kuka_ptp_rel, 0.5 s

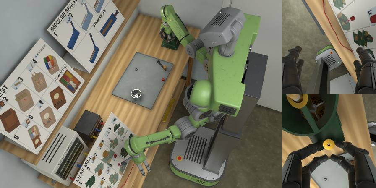R joints 36 -3 73 43 120 148 -69, 454 -461 129, 0 1 -100, -90 44 0, 31, tips 18 -23 146, 18 23 146, -18 10 142, -18 -10 142. L joints 48 -38 92 63 106 164 -157, 310 451 148, 0 0 -100, 82 -58 0, 126, tips 18 74 147, 18 -74 147, -18 -74 147, -18 74 147. Torso joints 753. Base. Camera 37 808 1580, 25 -46 -85, -93 -36 -8

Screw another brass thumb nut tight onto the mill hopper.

R: PTP_REL {A1 0.33, A2 -3.39, A3 5.16, A4 -2.94, A5 2.67, A6 -3.23, A7 -19.18}
R: GRIP(31.2)
R: SET_thumb({thumb_x 0.2, thumb_y -0.9, thumb_z 0.0})
R: SET_middle({middle_x 0.0, middle_y 7.4, middle_z 2.6})
R: SET_ring({ring_x 0.0, ring_y -8.4, ring_z 2.8})
